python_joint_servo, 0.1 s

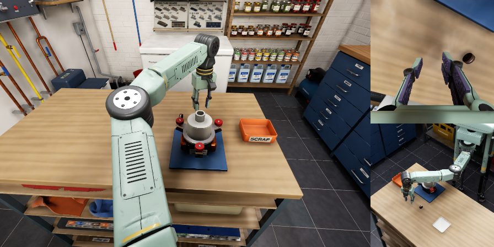R joints -12 103 86 62 80 99 121, 824 -214 57, 0 0 -100, -13 99 0, 42. Torso joints 594. Base. Camera 239 -17 473, 75 -16 -65, -21 -98 0
arm.servo_j([-0.216, 1.805, 1.508, 1.089, 1.393, 1.733, 2.115])
arm.gripper.move(0.042)
torso.move(0.594)
base.move(0.000, 0.000, 0.000)

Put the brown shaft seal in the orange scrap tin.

arm.servo_j([-0.243, 1.809, 1.506, 1.114, 1.387, 1.732, 2.055])
